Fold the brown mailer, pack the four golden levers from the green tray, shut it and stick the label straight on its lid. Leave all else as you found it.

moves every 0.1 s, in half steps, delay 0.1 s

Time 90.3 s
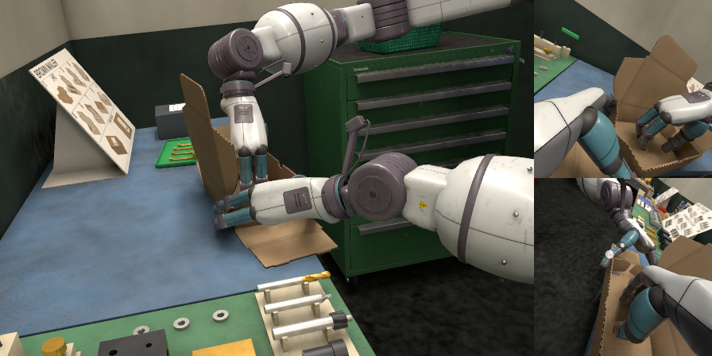C522 R486592466500599517499517401040t521529654i530591655m505587654e568527554 L490591441475548584596500528119t522525646i530360648m506360649e626573342

R501506503502502501500i500497499
Ri500497499
Ri500497499
hold
L499502502500498500500
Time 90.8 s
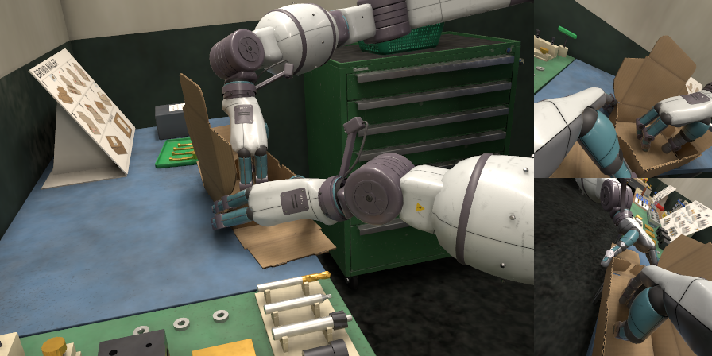C522 R487592466500599517497517401038t521529654i530588654m505587654e568528555 L490591441476548584596500527119t522525646i530360648m506360649e626571341

R499502502 L499502504500496500500
L500502506498494499500
L499500508500492500500
L500500506500492500500
Ri500501501 L500502506500492500500
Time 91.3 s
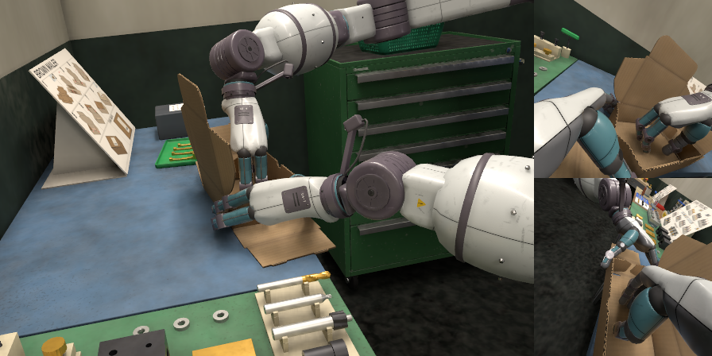C522 R487592467500599517497517402037t521529654i530586654m505587654e568528555 L489591441473549583595500530119t521525646i530360648m506360649e626574343

L499500504
Ri500502501
Li499501500
hold
Ri500503500
R503502508 L501500509 B501500502
R508502523500502500500i500504500e506494528 L506500524500502500500 B504500507
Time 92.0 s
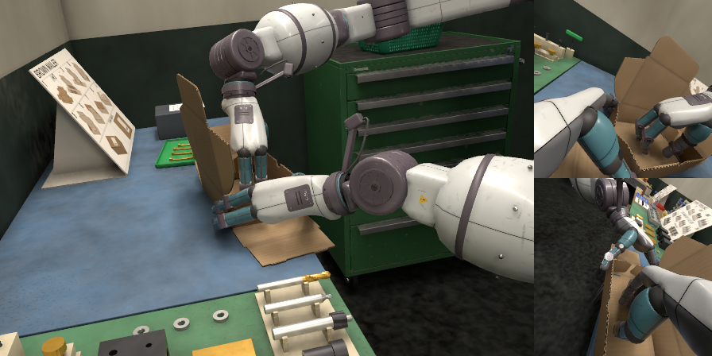C522 R487592467500599517497517402037t521529654i530586655m505587654e568527555 L489591442471548582594500533119t521525646i530360647m506360649e627577345

R514502540500506500500 L508502540500506500500 B508500512
R517502550500506500500 L510502549500506500500e486504514 B510500516
R518504552501506498500i500499500 L510502551501506498500e486504514 B511500517
R515502547501506498500 L512502546500506500500 B510500516
R513502538500506500500 L509500536500506500500 B508500513
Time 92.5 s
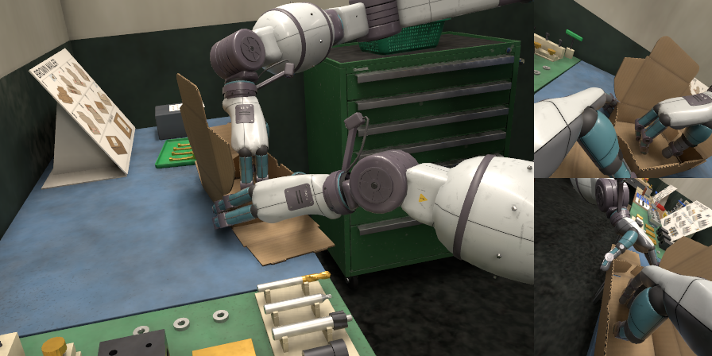C522 R487592467500599517498517402039t521529654i530588654m505587654e564527561 L489591443470548582594500534119t521525646i530360647m506360649e627579345

R508502523 L506500522 B505500508
hold
hold
L500500500
hold
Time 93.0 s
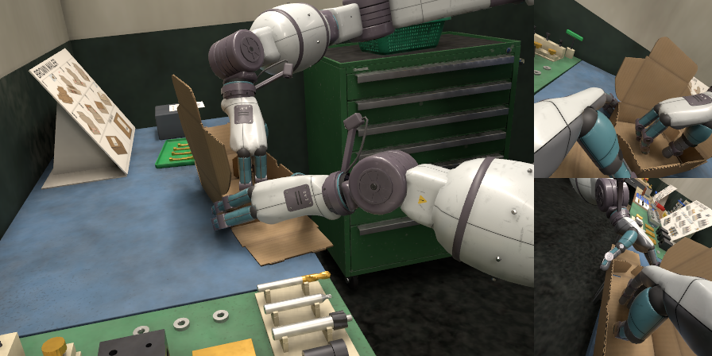C522 R487592467500599517497517401038t521529654i530587654m505587654e561527563 L489591442470548582594500534119t521525646i529360647m506360649e627580345

R500502500i500501501
hold
hold
hold
R499462504500496500500
R495422507500492500500
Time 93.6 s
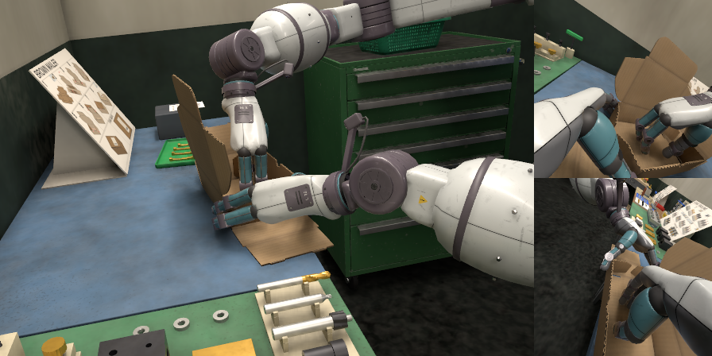C522 R487592467500599517498517401038t521529654i530587655m505587654e561527563 L489591442470548582594500534119t521525646i529360647m506360649e627580345

R490392513500484500500i500500499e491446496
R489392522501476498500
R484390530500472500500
R479402541500472500500
R470436568499480497500e497468501
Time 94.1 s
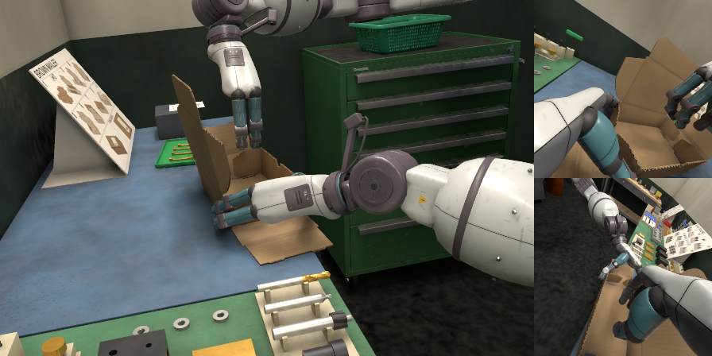C522 R484565473496599516516517403038t521529654i530587654m505587654e560516563 L489591442470548582594500534119t521525646i529360647m506360649e627580345

R461472592495488496500e503484514
R452494608495492496500e508496518
R451496610494494498500e505498515
R452496608494494498500e500496504
R453496606494492498500e499494493
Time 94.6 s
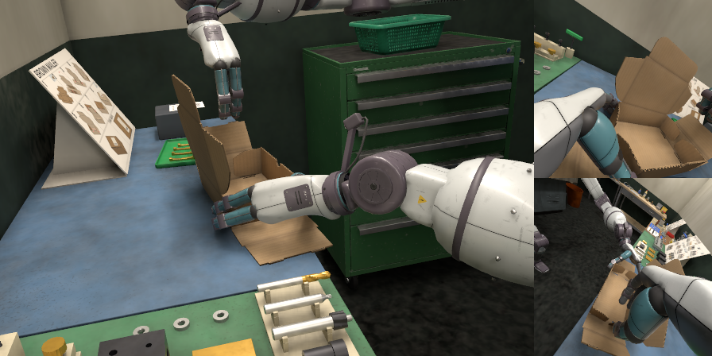C522 R473558497497599511526511404038t521529654i530588654m505587654e560512566 L489591443470548582594500534119t521525646i529360647m506360649e627580345

R453498606494492498500e492490477
R456506603493494497500e489490468
R467536582484502496500
R482572555474512494500
R494600532467518491500
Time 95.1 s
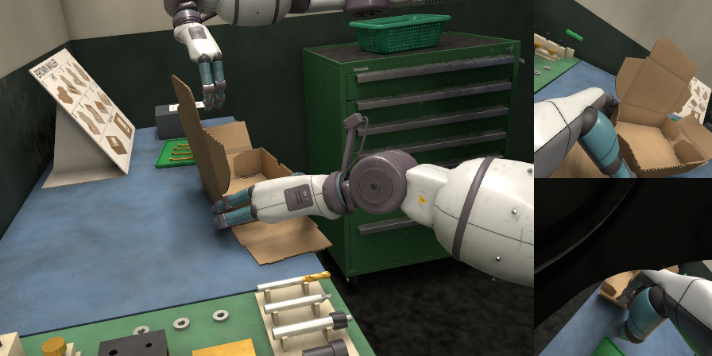C522 R463562521500600498529498404038t521529654i530588654m505587654e559512561 L489591442470548582594500534119t521525646i529360647m506360649e627580345

R499600519465520490500
R501568507477514493500
R502524501
hold
hold
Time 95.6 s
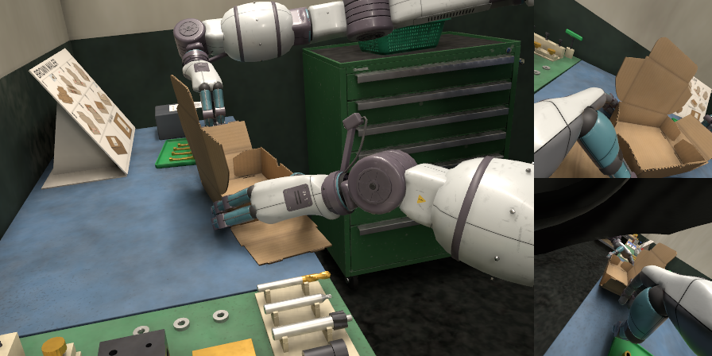C522 R463578524505597478518477404038t521529654i530588654m505587654e560526562 L489591443470549582594500534119t521525646i529360647m506360649e626580345

R509504482494502500500
R515504463487502499500 L500498500
R515492457496494499500e506502513 Lt500501500i500499500
R512472453510484502500e490474483 L502496501t500501499i500499499m500499499
R512464449519478506500
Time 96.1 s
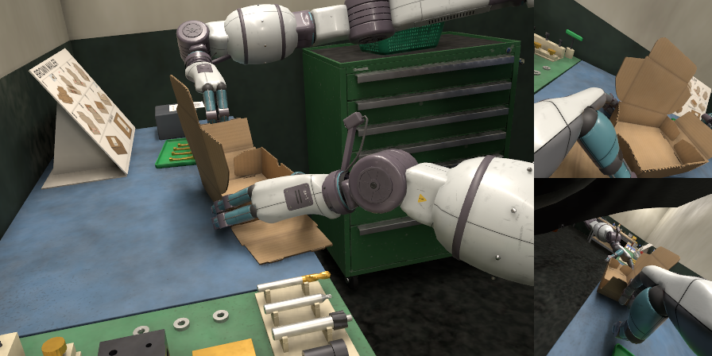C522 R465577517505597475520475405038t521529654i530588654m505587654e562528566 L489591443470549582594500534119t521525646i529359647m506360649e627580345

R512470449519480506500 L501496498
R513478451514486503500
R513486456508492501500 L501496503
R509494471
Rm501501501 Li500501501
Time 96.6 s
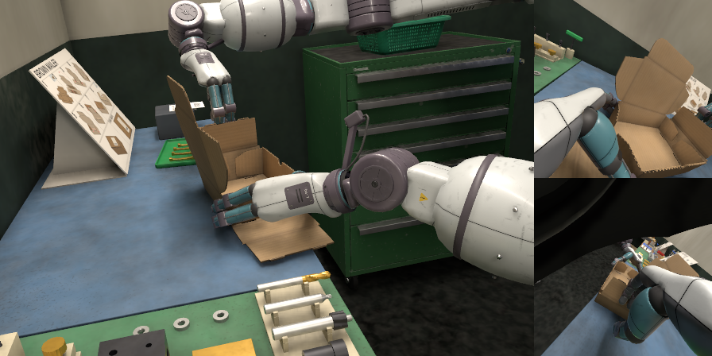C522 R469571505504599489533488406038t521529654i530588654m505587654e560522561 L490590443470548582594500534119t521526645i529358646m506359648e627580345

L500498500t500500501
hold
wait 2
Lt501497501i501500500m500501501
Lt501494502i501502501m500501500
Rm499500499 Lt501491503i500504502m500502501
